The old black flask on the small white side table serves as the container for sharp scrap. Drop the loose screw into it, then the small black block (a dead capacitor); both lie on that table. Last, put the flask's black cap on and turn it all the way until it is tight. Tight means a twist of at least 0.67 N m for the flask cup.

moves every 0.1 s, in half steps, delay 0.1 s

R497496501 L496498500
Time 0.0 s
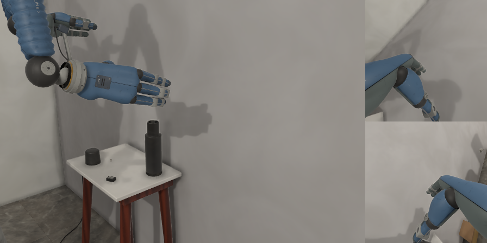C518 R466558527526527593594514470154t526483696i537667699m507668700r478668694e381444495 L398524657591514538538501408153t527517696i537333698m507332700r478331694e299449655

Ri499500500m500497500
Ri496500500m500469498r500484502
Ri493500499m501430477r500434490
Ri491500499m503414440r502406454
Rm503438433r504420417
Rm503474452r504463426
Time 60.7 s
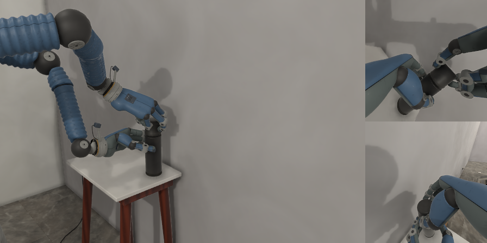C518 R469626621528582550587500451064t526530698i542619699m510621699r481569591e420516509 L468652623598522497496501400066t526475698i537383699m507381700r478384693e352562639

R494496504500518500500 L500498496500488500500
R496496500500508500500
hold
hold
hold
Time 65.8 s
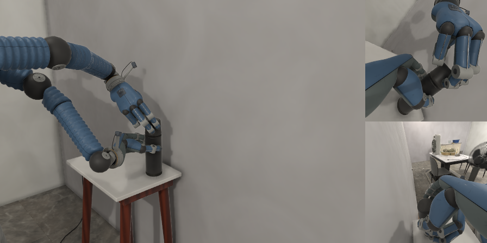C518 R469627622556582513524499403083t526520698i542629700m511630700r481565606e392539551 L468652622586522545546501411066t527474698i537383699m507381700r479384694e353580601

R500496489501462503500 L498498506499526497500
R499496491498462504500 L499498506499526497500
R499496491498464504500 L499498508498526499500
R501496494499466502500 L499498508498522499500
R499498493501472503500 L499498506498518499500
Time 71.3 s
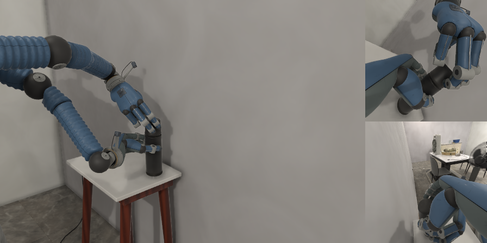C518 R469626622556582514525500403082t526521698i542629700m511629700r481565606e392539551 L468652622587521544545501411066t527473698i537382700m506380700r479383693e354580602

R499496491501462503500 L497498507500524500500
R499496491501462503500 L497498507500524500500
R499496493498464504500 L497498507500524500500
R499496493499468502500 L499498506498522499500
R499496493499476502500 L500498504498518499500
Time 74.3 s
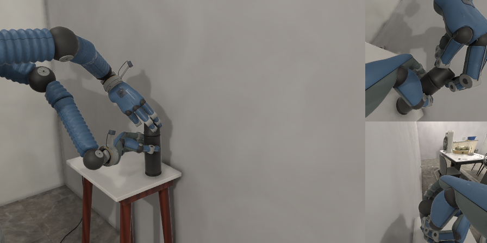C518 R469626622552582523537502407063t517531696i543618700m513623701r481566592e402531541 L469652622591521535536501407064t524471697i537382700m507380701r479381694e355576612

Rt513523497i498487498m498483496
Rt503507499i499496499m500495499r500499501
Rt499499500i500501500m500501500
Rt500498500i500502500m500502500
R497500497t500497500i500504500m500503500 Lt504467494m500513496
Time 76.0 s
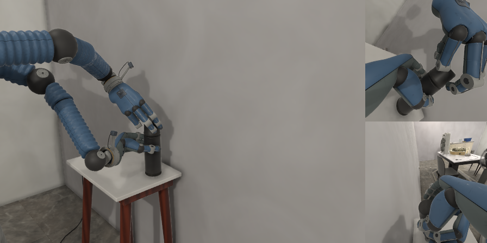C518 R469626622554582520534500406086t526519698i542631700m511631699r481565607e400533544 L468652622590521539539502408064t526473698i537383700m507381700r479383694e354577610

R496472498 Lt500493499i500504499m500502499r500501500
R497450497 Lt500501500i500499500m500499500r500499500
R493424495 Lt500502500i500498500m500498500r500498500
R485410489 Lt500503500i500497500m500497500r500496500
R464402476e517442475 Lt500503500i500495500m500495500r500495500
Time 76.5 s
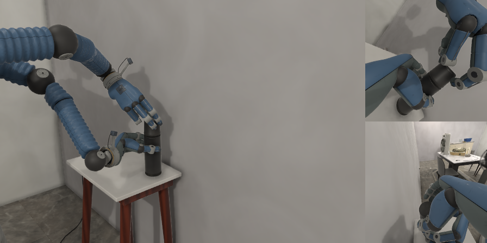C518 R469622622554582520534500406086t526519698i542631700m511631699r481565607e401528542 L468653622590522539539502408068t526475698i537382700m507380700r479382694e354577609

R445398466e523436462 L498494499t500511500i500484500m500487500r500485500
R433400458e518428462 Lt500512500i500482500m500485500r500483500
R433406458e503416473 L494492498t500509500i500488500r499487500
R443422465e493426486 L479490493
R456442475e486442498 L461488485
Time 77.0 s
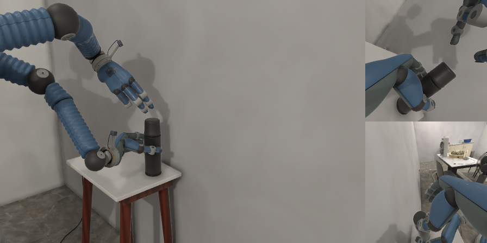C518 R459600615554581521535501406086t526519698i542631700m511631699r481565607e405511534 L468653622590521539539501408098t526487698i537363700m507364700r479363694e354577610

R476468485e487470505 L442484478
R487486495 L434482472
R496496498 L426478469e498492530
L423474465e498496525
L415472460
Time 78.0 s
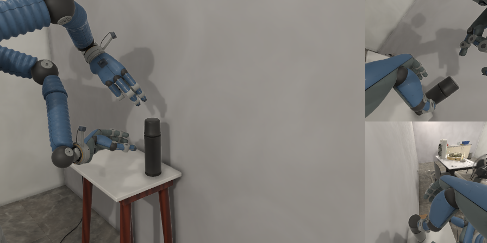C518 R453593612554582520534500406086t526519698i542631700m511631699r481565607e403501532 L442645610590523538538501408100t526488698i537363700m507362700r478362694e355570622

L496496498
hold
hold
hold
hold
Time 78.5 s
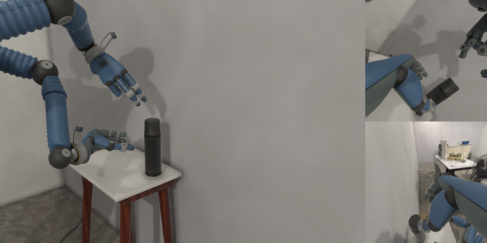C518 R454593612554582520534500406086t526519698i542631700m511631699r481565607e403501532 L440644608590522539539501408100t526488698i537363700m507362700r478362694e355570621

hold
hold
hold
hold
hold
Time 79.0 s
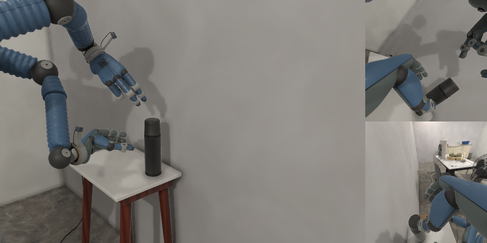C518 R454593612554582520534500406086t526519698i542631700m511631699r481565607e403501532 L440644608590521539539501408100t526488698i537363700m507362700r478362694e355570621

hold
hold
hold
hold
hold
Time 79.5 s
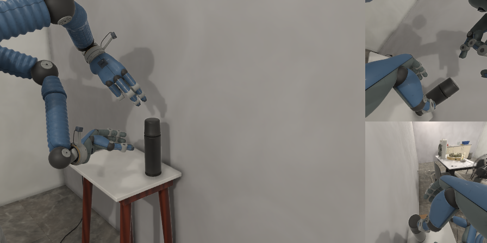C518 R454593612554582520534500406086t526519698i542631700m511631699r481565607e403501532 L440644608590521539539501408100t526488698i537363700m507362700r478362694e355570621

done
